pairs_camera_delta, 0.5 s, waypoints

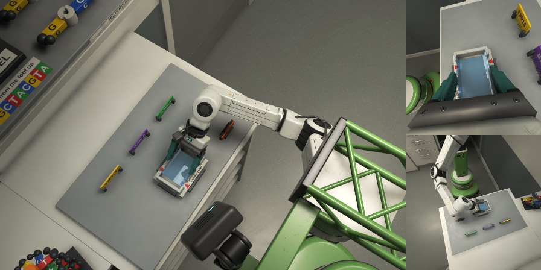R -68 89 1291, -36 79 50, -83 -51 22, 76. Base. Camera 1303, -1 -38 -93

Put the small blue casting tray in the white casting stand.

position x=+0 y=+4 z=+11 grip=-7 | base forward=+0 left=+0 turn_left=+0.0
